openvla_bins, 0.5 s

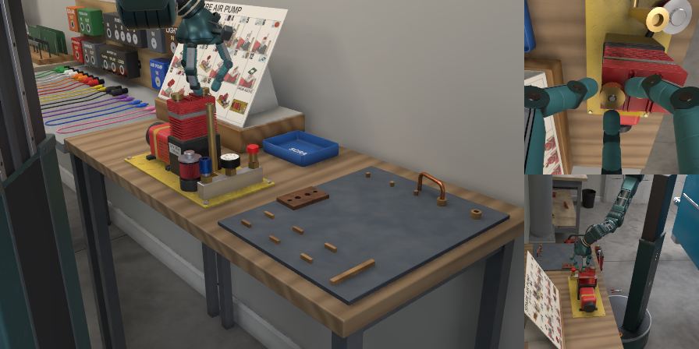R -126 -190 1226, 3 92 38, -98 11 -19, 33, tips 0 -24 152, 21 12 152, -22 13 153. Base. Camera 468, -3 -93 -38

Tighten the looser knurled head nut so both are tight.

128 122 125 128 128 128 62 128 128 128 127 128 128 129 128 128 128 128 128
